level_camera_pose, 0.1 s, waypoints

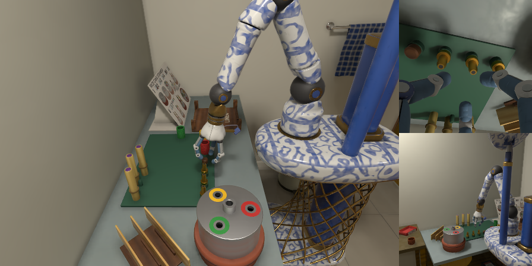R 8 547 687, -18 98 -6, -32 -12 -94, 42, tips 0 -29 147, 25 14 146, -25 15 146. Camera 692, -3 54 84, 100 5 0
R502637422482598494468488406042t500500500i500500500m500500500

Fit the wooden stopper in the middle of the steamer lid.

R500644439495600499462498408042t500500501m501500501
